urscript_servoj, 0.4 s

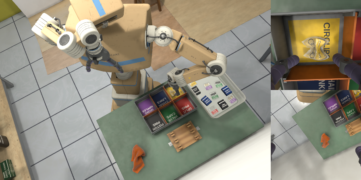R joints 154 -18 -124 51 69 108 -146, 254 44 618, 9 0 -100, 0 100 0, 126, tips 0 -74 146, 0 74 147. L joints 57 68 -121 135 -44 -49 -8, 109 346 57, 0 0 -100, 83 56 0, 53, tips 0 35 146, 0 -35 147. Torso joints 646. Base. Camera 658 331 1440, -36 -16 -92, -10 99 -13
servoj([2.6910, -0.3152, -2.1691, 0.8904, 1.1980, 1.8789, -2.5520]) # right
rq_move(0) # right
set_thumb([0.000, -0.074, 0.146]) # right
set_index([0.000, 0.074, 0.147]) # right
servoj([0.9948, 1.1882, -2.1155, 2.3499, -0.7611, -0.8572, -0.1347]) # left
rq_move(147) # left
set_thumb([0.000, 0.035, 0.146]) # left
set_index([0.000, -0.035, 0.147]) # left
set_torso([0.646])
set_base([0.000, 0.000, 0.0000])

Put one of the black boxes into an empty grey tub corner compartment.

servoj([1.0927, 1.2390, -2.0879, 2.3489, -0.8709, -0.6425, -0.1054]) # left
rq_move(131) # left
set_thumb([0.000, 0.041, 0.146]) # left
set_index([0.000, -0.041, 0.147]) # left
set_base([0.000, 0.000, -0.0002])
